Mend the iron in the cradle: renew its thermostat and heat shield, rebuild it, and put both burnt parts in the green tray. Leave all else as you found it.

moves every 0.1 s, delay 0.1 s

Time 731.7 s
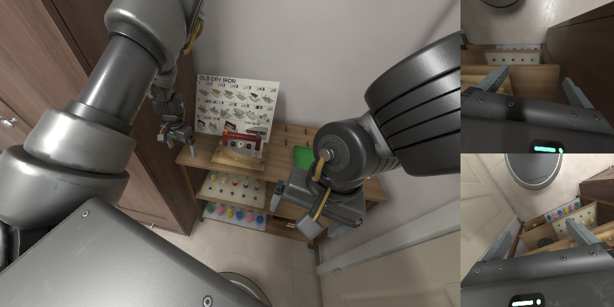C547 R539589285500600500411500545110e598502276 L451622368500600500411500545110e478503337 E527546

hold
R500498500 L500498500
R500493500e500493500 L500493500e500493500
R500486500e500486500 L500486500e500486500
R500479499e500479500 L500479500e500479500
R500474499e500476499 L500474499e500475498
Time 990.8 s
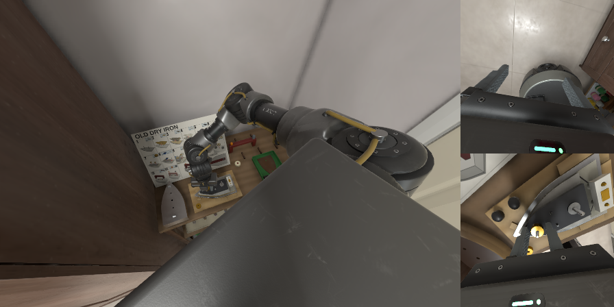C555 R472691330500600500597500526033e510583359 L432763139500600500468500595110e442644182 E460555

R500499500500436500500e494492500
R500500500500435500500e500499500
R501500500500436500500e502500501
R501500500500436500500e501500501
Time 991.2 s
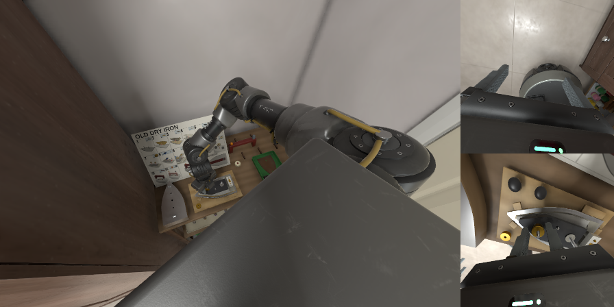C555 R472691330500600500542500591033e508581359 L432763139500600500468500595110e442644182 E460555

R500500500500436500500e500500500
R500500500500436500500e500499500
R500500500500436500500e501501500
R500500500500436500500e500500500
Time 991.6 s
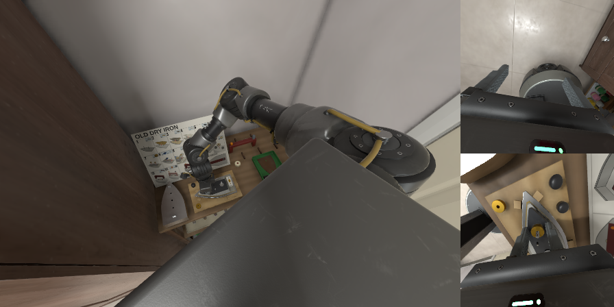C555 R472691329500600500458500591033e508581359 L432763139500600500468500595110e442644182 E460555

R500500500500435500500e500500500
R500500501500435500500
R500500500500435500500
R500500500500440500500
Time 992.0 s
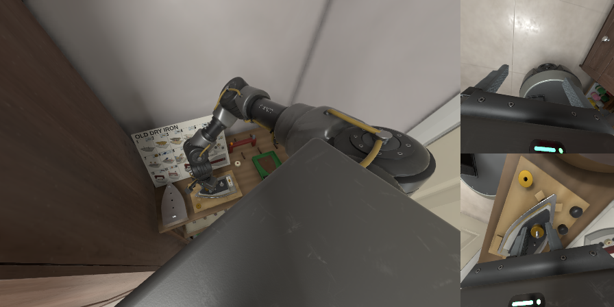C555 R472691330500600500403500525033e506578358 L431763139500600500468500595110e442644182 E460555

R499500499500461500500
R500500500500483500500
hold
hold
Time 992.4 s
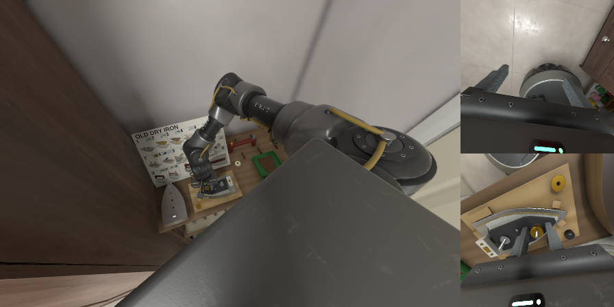C555 R472691330500600500402500479033e504576358 L432763139500600500468500595110e442644182 E460555

hold
R500500499499524499485
R500500499499549499500
R501500499500563499500
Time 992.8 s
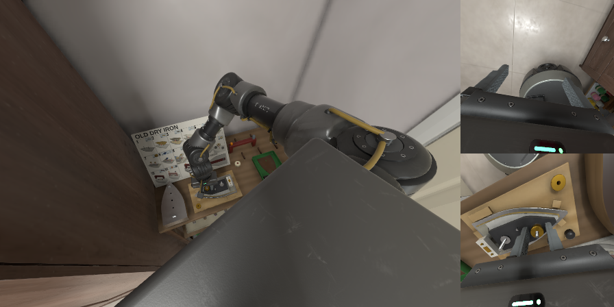C555 R472691329500600500400500498033e506578358 L432763139500600500468500595110e442644182 E460555

R501500500501564500500
R500500500501564500500
R501500500500565500500
R501500500500565500494
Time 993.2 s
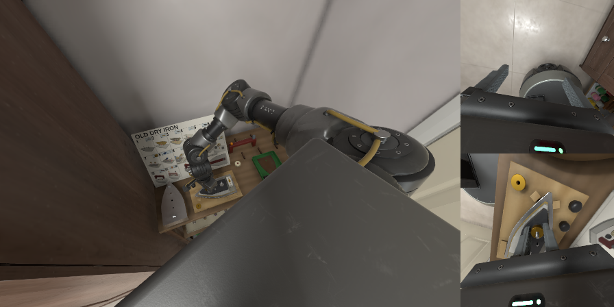C555 R472691329500600500434500575023e512585358 L432763139500600500468500595110e442644182 E460555

R501500500500565500500
R501500499500564500500e510513498
R501500499500564500500
R501500499500564500500
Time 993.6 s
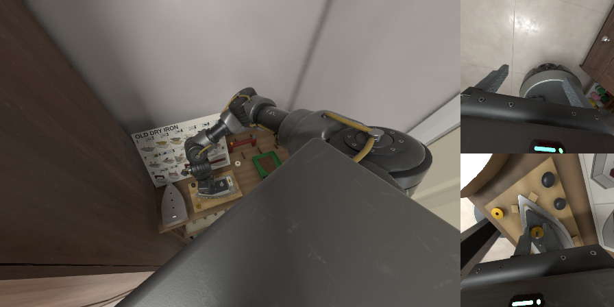C555 R472691329500600500516500599023e517590358 L432763139500600500468500595110e442644182 E460555

R501500498500564500500
R501500498500564500500
R501500498500565499500
R501500498500564500500
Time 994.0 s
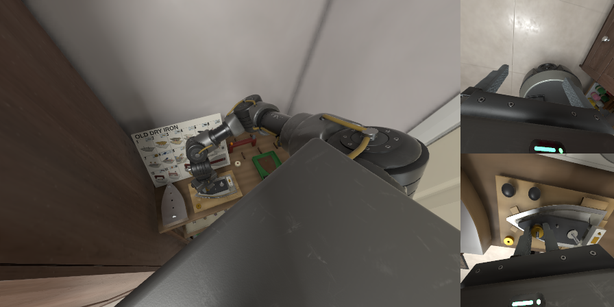C555 R472691330500600500586500551023e521596356 L432763139500600500468500595110e442644182 E460555

R501499498500564500500e506511496
R500499498499564500500e503506497
R500499498499565500500e501502499
R499499498500564500500e500501499
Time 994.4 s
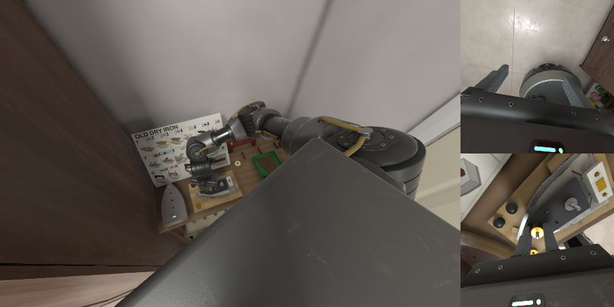C555 R473691330500600500594500466023e523599355 L432763139500600500468500595110e442644182 E460555

R499499498500564500500e499501499
R499499498500564500500e499500500
R499499498500565500500e499500500
R498499499500565500500e499500500
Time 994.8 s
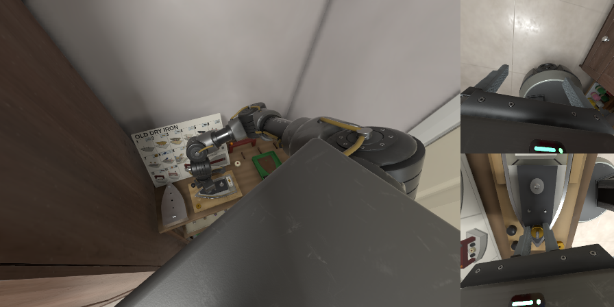C555 R473691330500600500535500406023e523600355 L431763139500600500468500595110e442644182 E460555

R498499499500564500500e500500500
R498499499500564500500e500500500
R498499500500557500510e499498501
R498499500500516500500
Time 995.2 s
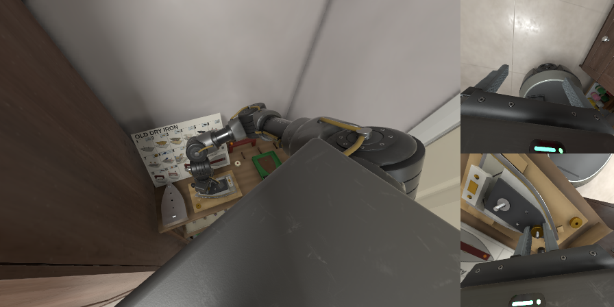C555 R473691329501600500451500413023e522600355 L431763139500600500468500595110e442644182 E460555

R499499500500471501500
R499499500500442501500e492486506
R500500500500436500500
R500500500500435500500
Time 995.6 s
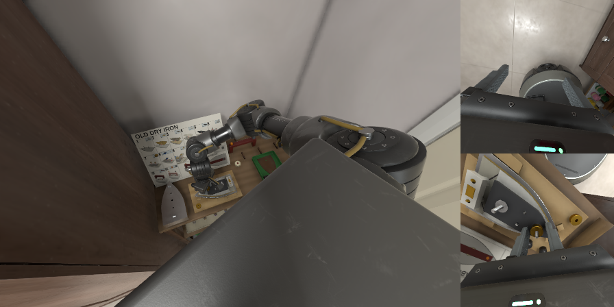C555 R472691329500600500486500401033e520595357 L431763139500600500468500595110e442644182 E460555

R500500500500436500500
R500500500500436500500e490484504
R500499500500435500500
R500499500500435500500
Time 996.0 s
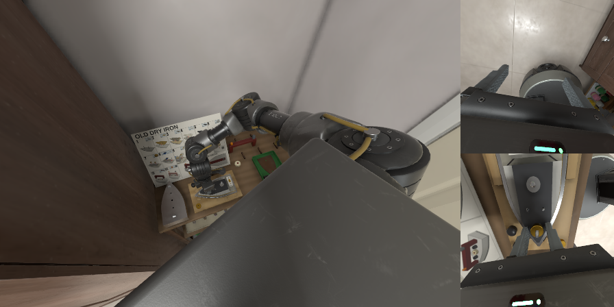C555 R472691329500600500567500426033e516590358 L431763139500600500468500595110e442644182 E460555

R501500500500436500500e489485503
R501500500500435500500
R500500500499436500500
R500500500499436500500e486484500
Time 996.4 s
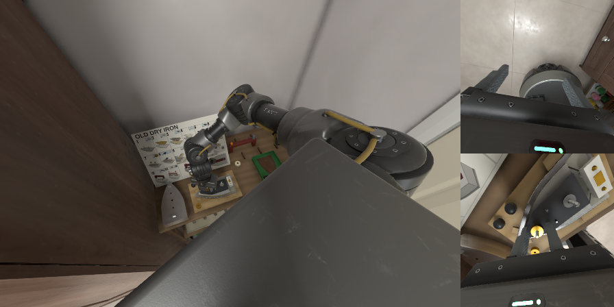C555 R472691329500600500600500504033e511584359 L431763139500600500468500595110e442644182 E460555

R500500501500436500500
R500499500500435501500e493491500
R500499500500436501500e502501501
R501500500499436500500e502501501
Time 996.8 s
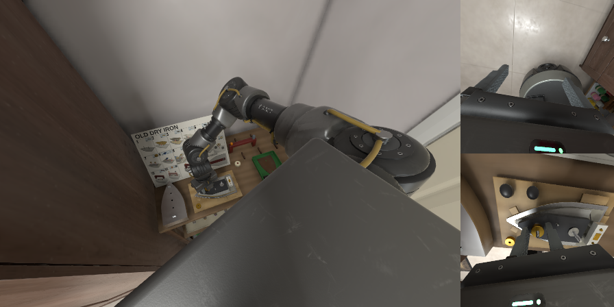C555 R472691329500600500561500579033e508580359 L432763139500600500468500595110e442644182 E460555

R501500500500436500500e501501500
R500500500500435500500e501501500
R500500500500435500500e500500500
R500500500500435500500e500500500
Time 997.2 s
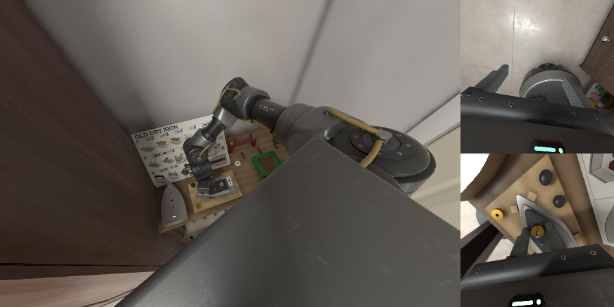C555 R472691329500600500478500598033e508581358 L431763139500600500468500595110e442644182 E460555

R500500500500436500500e499498500
R500500500499436500500e500499500
R500500500499437500500
R500500500500436500500
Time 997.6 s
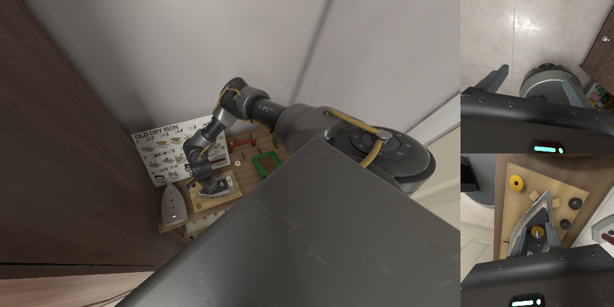C555 R472691329500600500411501546033e507580358 L431763139500600500468500595110e442644182 E460555

R500500500500444501485
R499499500500484500500
R500500500500529500500
R500500500500557500500
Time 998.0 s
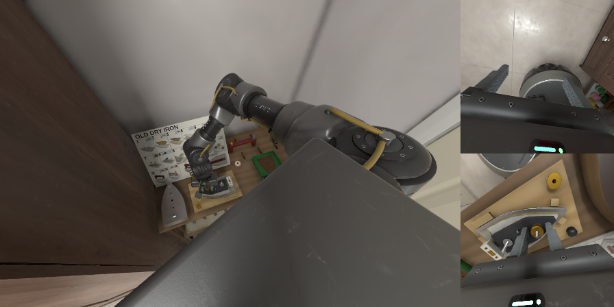C555 R473691329501600500400501500025e506578358 L432763139500600500468500595110e442644182 E460555

R500500500500564500500
R500500500500565500500
R500500500500565500495
R500500500500565500500
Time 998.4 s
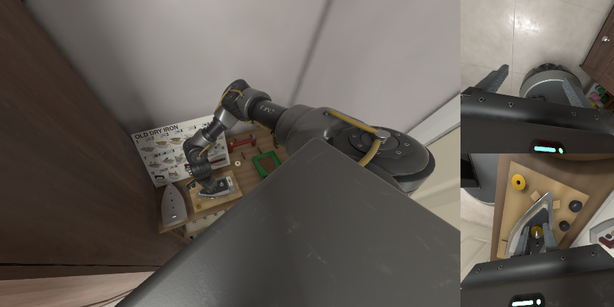C555 R472691329501600500434501575023e512585358 L432763139500600500468500595110e442644182 E460555

R501500500500565500500e512513499
R501500500500564500500
R501500499500564500500
R501500499500564500500
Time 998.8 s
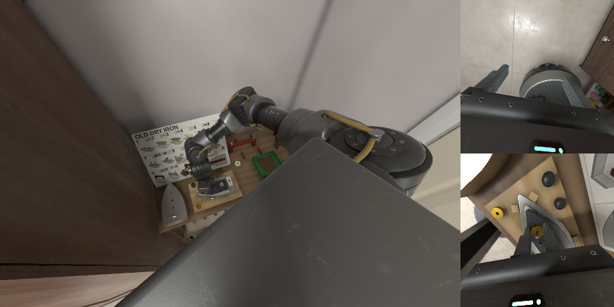C555 R472691329500600500516500599023e517590358 L432763139500600500468500595110e442644182 E460555

R501500499500565500500
R501500499500564499500
R501500499500564499500
R500500499500564500500e506512496
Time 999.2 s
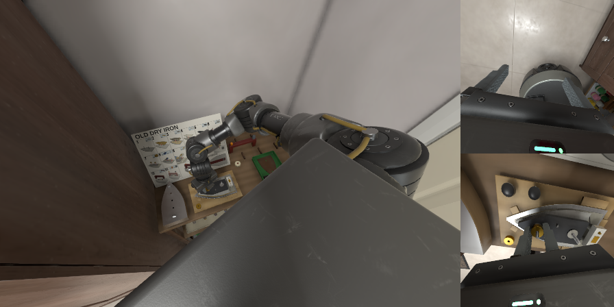C555 R472691330500600500586500551023e521596356 L432763139500600500468500595110e442644182 E460555

R500500499500565500500
R500500499500564500500
R500500499500564500500e502504497
R500500499500564500500e498498500
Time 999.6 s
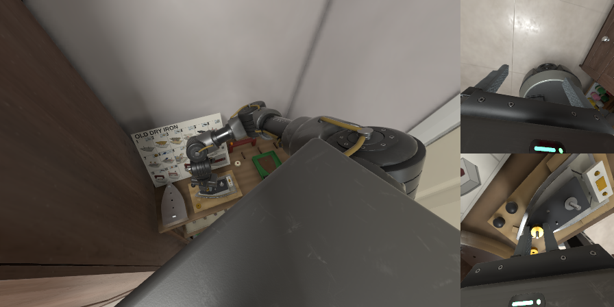C555 R472691329500600500594500467023e523600355 L431763139500600500468500595110e442644182 E460555

R500500499500563500500e497497501
R500500500500495500500e500500500 L500500500
hold
hold
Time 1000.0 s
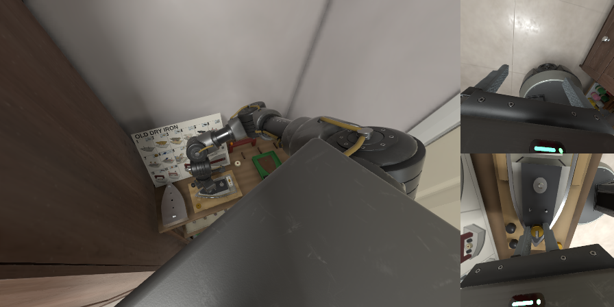C555 R473691330500600500575500434023e523599355 L432763139500600500468500595110e442644182 E460555

hold
hold
R500500500500523500490
R500500500500543500500e499501499
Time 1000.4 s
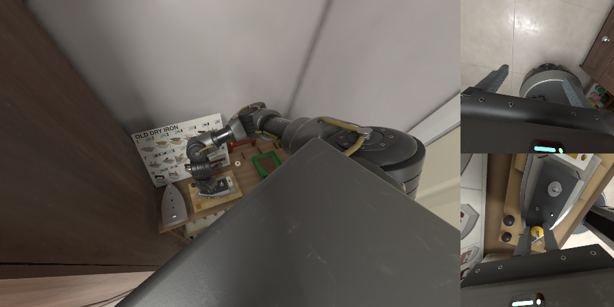C555 R472691330500600500581500441023e523600355 L432763139500600500468500595110e442644182 E460555

R500500500500538500500
hold
hold
hold
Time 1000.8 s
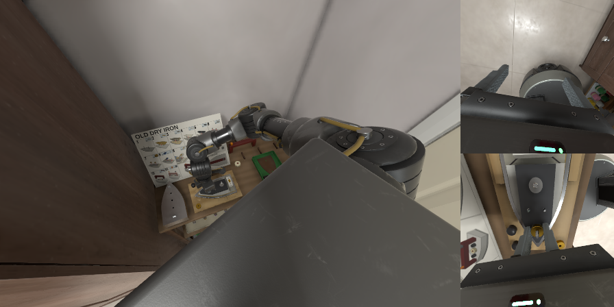C555 R473691330500600500552500415023e523600355 L432763139500600500468500595110e442644182 E460555

hold
hold
R500500500500501500512
hold
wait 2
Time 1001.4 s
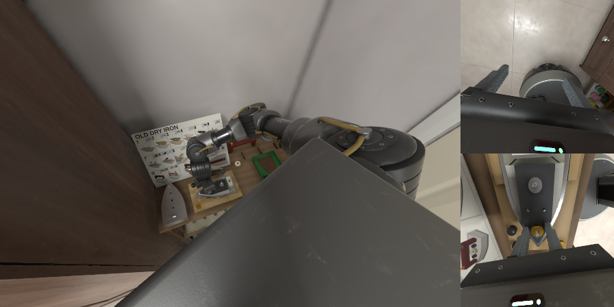C555 R472691330500600500551500414035e523600355 L432763139500600500468500595110e442644182 E460555

hold
hold
R500491500500491500500
R499482500500480500500e493481509
R498471498500465500500e484464515
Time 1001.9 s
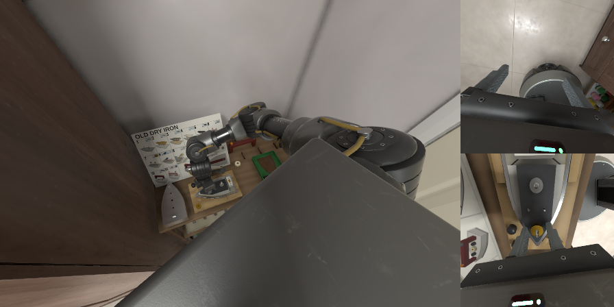C555 R472688330500600500561500421035e522597356 L431763139500600500468500595110e442644182 E460555

R497468494500454500500e480460514
R492471485500447500500e476469506
R487482475500446499500e466474497
R483497466500446499500e457484487
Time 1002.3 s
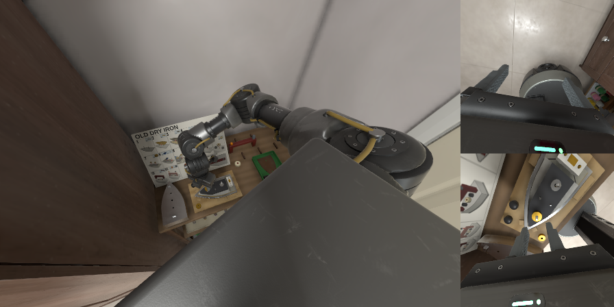C555 R469678324500600500597500476035e512584359 L431763139500600500468500595110e442644182 E460555

R480510463500447499500
R483519468500453500500
R488521477500462500500e481516481
R494520488500476501500
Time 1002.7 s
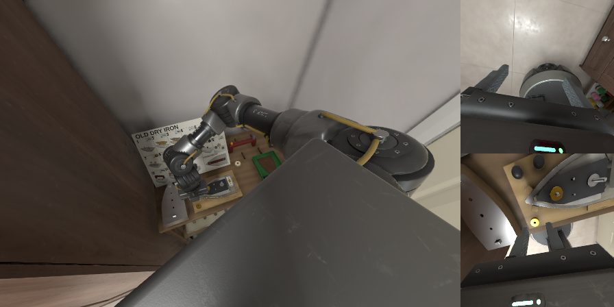C555 R463683312500600500592499539035e500585352 L432763139500600500468500595110e442644182 E460555

R498516495500489500500
R500509499
hold
hold
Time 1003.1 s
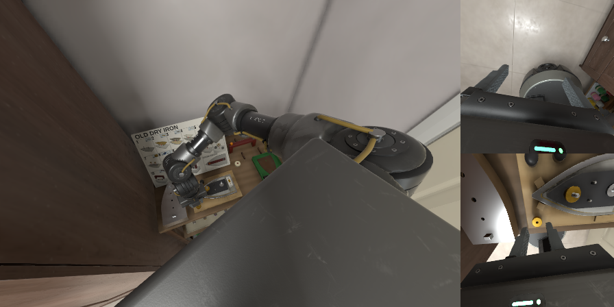C555 R462688310501600500588499548035e498589349 L432763139500600500468500595110e442644182 E460555

hold
hold
R500508500
R500516500
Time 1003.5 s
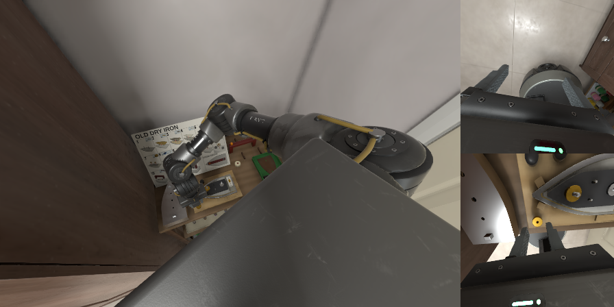C555 R462688311500600500588500547035e498589349 L431763139500600500468500595110e442644182 E460555

R501523499
R500523499500501501500
R500520500
R500514500
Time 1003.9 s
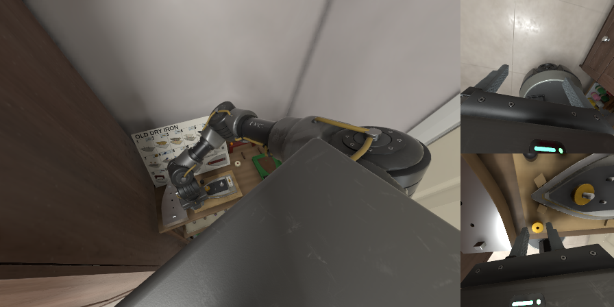C555 R462697310500600500588500547035e499595346 L432763139500600500468500595110e442644182 E460555

hold
hold
R500500500
R500500500500500500483
hold
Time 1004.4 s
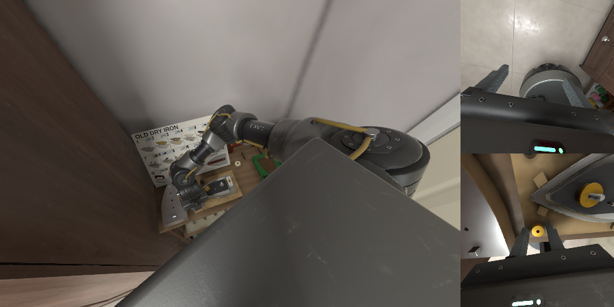C555 R462699310500600500588500547035e499596346 L432763139500600500468500595110e442644182 E460555

hold
hold
hold
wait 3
R501496500500491500500
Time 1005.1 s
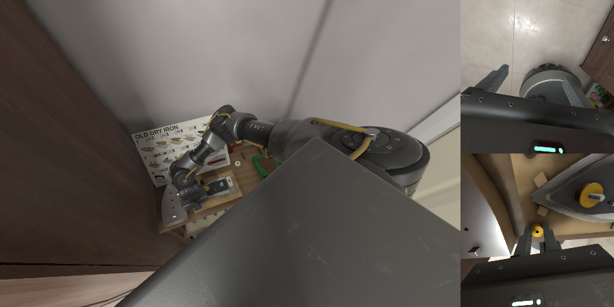C555 R462699310500600500588500547023e499596346 L432763139500600500468500595110e442644182 E460555

R501492500500480500500
R500487501500467500500
R501482501500457500500
R503477503500452500500e489469509
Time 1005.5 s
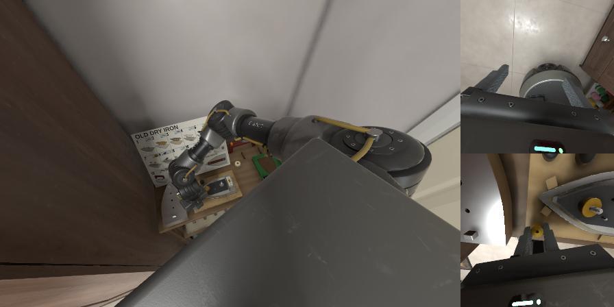C555 R462694310499600500563500577023e497590348 L432763139500600500468500595110e442644182 E460555

R506474506500451500500
R511472511500451499500
R517471515499451499500
R521474519500451499500e519476521
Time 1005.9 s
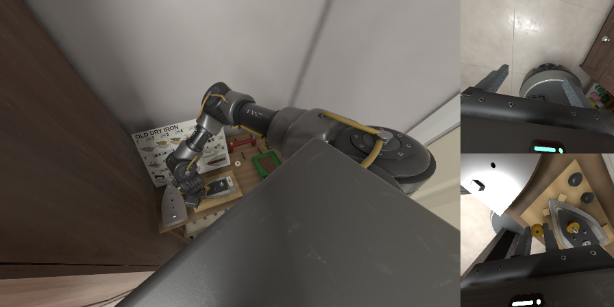C555 R467684314500600500501500600023e496576353 L432763139500600500468500595110e442644182 E460555

R524478521500451500500e524479521
R526483523500451500500e531487521
R526486525500451500500e532486520
R526491524500451500500e534491518
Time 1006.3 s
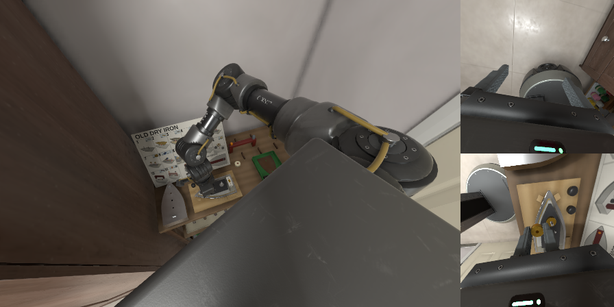C555 R476676323500600500439500579023e507570361 L432763139500600500468500595110e442644182 E460555

R524494523500451500500e533494515
R523498521500450500500
R521500519500451500500
R518503517500453500500
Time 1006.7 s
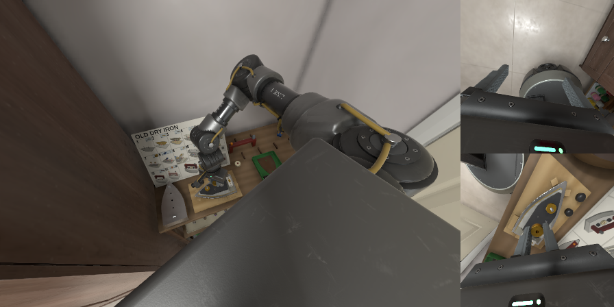C555 R485675331499600500403500524023e519567367 L431763139500600500468500595110e442644182 E460555

R515506514500458499500
R511511510500471499500
R506513506500485500500
R503514503500494500500
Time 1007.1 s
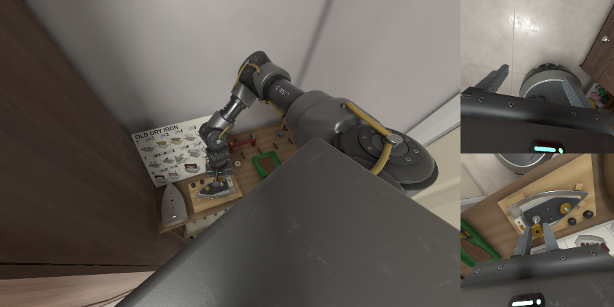C555 R490679336500600500402500482023e523567368 L432763139500600500468500595110e442644182 E460555

R501511501
hold
R500502499
hold
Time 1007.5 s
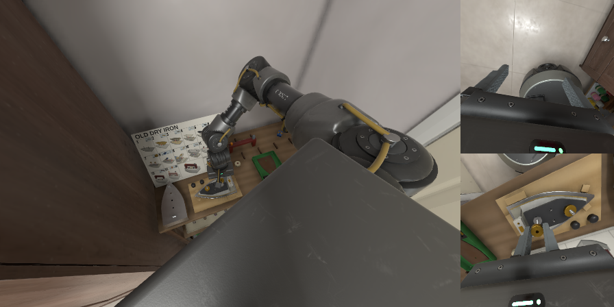C555 R490682336500600500402500480023e523570367 L432763139500600500468500595110e442644182 E460555

R500500500
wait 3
R500500500500501500500
R500501499500504500500
R500503499500505500500
R500504500
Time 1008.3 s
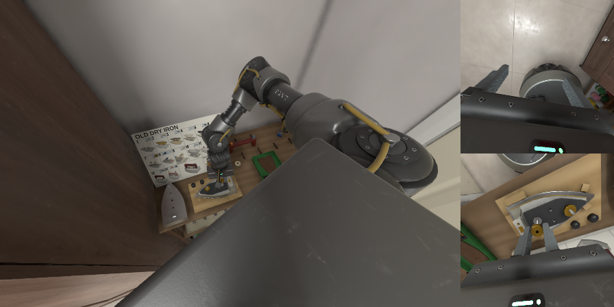C555 R490682336500600500401500484023e523570367 L432763139500600500468500595110e442644182 E460555

R500505500
R500506500
R500506500
R500506500
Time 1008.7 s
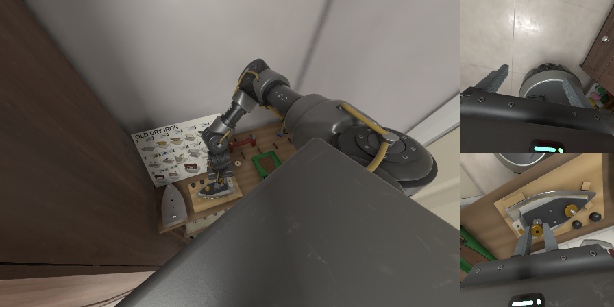C555 R490684336500600500401500485023e523572367 L432763139500600500468500595110e442644182 E460555

R500505500
R500505500
R500505500
R500506500
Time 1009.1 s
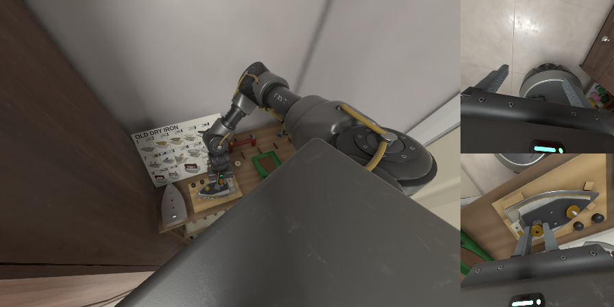C555 R490686336500600500401500485023e523574366 L432763139500600500468500595110e442644182 E460555

R500506499
R500506499
R500505500
R500505500
